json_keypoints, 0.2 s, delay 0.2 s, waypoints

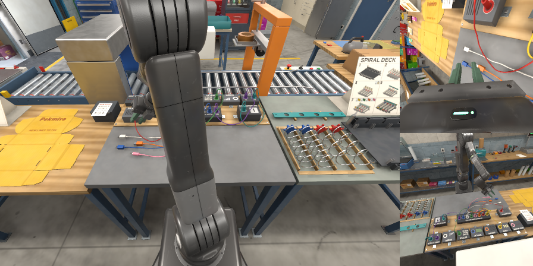R 464 269 978, 9 66 -74, 37 -72 -59, 24. Base. Head 0 45. Camera -87 1 1452, 71 0 -71, 0 -100 0
{"arm": {"points": [453.5, 189.7, 1067.1, 455.8, 284.8, 990.7, 471.7, 253.6, 964.8]}, "base": [0.0, 0.0, 0.000], "head": [0.001, 0.784]}

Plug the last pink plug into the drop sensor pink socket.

{"arm": {"points": [436.1, 187.3, 1066.1, 436.0, 282.8, 990.3, 458.2, 254.0, 966.4]}, "base": [0.1, -0.1, -0.001]}
